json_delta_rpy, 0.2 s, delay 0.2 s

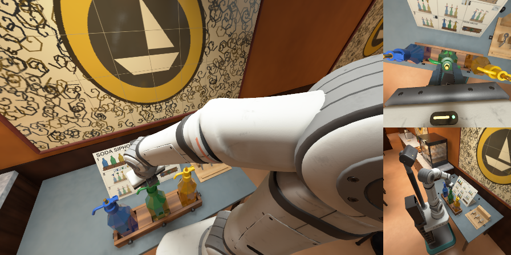R 314 204 1078, 24 10 -96, 40 -92 0, 24. Base. Camera 5 127 1578, 73 -21 -65, -28 -96 0

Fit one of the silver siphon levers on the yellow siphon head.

{"arm": {"position": {"x": 18.7, "y": -29.2, "z": 11.7}, "rotation": {"roll": -0.2, "pitch": 1.1, "yaw": -1.0}, "grip": 0.42}}
